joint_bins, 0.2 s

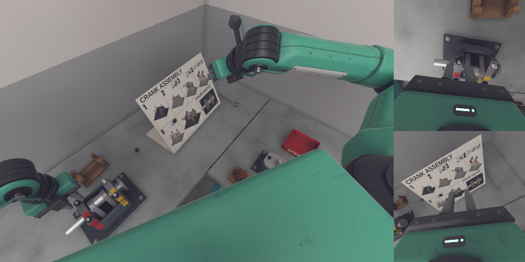R joints 84 69 -75 137 -123 76 61, 535 -260 355, 69 11 -71, 16 -99 0, 25. L joints 81 70 -104 136 -109 77 94, 377 290 132, 1 0 -100, 43 -90 0, 25. Torso joints 780. Base. Head -22 54. Camera 122 -28 681, 54 -22 -81, -37 -93 0

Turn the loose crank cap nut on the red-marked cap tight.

128 128 128 128 128 128 128 58 121 128 135 127 127 130 216 58 128 128 128 128 128 128
